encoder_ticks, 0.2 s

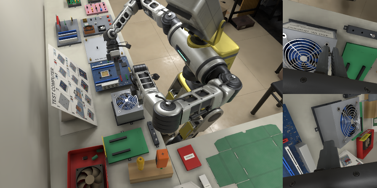R joints 75 84 -92 120 -58 51 -157, 349 -218 144, 7 70 -71, 7 70 71, 0. L joints 103 15 -106 117 96 -74 93, 312 4 146, 0 1 -100, 11 99 1, 8. Torso joints 421. Base. Camera 536 562 996, -23 -56 -80, -92 39 -1
2906,3005,1004,3412,1393,2628,264,0,3223,2215,843,3374,3143,1210,3107,8,421,0,0,2048

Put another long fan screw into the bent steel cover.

2906,3006,1004,3412,1393,2627,264,0,3213,2202,839,3361,3131,1217,3111,0,421,0,0,2048
